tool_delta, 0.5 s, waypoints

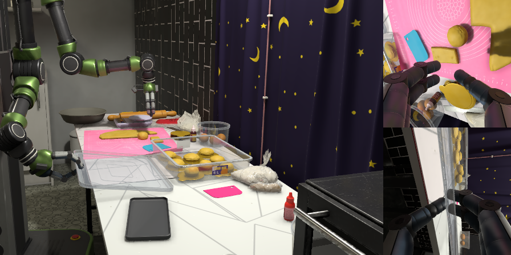R -367 434 1265, 92 23 32, 22 -97 8, 0, tips 0 -7 142, 12 7 146, -12 7 144. L -186 358 1865, 10 88 -46, -7 47 88, 20, tips 0 19 145, 12 -18 146, -12 -18 146. Base. Camera 1232, 0 22 97, 100 -1 0

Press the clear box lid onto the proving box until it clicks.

R502608481476501503500t500519490i500478488m500484493 L500500500500500500501t500500500i500500500m500500500 B500500500
